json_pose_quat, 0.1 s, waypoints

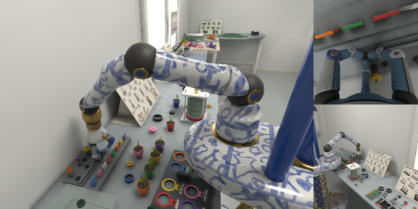R 579 171 13, 0 1 -100, 56 83 1, 13, tips 0 -15 132, 12 7 132, -13 8 132. Base. Camera 60 607 602, 40 -78 -48, -89 -45 -2
{"arm": {"position": [0.579, 0.171, 0.013], "rotation": [0.001, 0.294, 0.956, 0.005], "gripper": 0.013, "thumb": [0.000, -0.015, 0.132], "index": [0.012, 0.007, 0.132], "middle": [-0.013, 0.008, 0.132]}, "base": [0.000, 0.000, 0.000]}

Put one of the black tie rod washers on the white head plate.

{"arm": {"position": [0.579, 0.171, 0.012], "gripper": 0.000, "thumb": [0.000, -0.012, 0.131], "index": [0.009, 0.005, 0.130], "middle": [-0.009, 0.005, 0.130]}, "base": [0.000, 0.001, 0.000]}
